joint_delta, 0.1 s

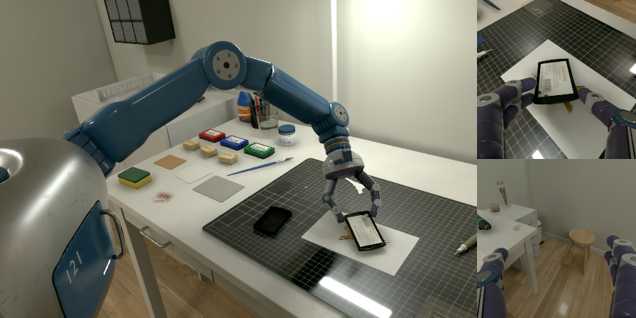R joints 156 54 132 5 62 34, 595 -407 189, 91 -32 -27, -30 -95 10, 126, tips 0 -75 146, 12 74 147, -12 74 147. L joints 118 33 64 30 -70 -46, 614 328 54, 10 -71 -69, -99 -2 -12, 56, tips 0 37 146, 12 -34 147, -12 -37 147. Torso joints 604. Camera 421 -389 579, -7 89 -45, 99 1 -12

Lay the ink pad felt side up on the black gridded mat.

L544486539494514525496t500498500i500500500m500503500
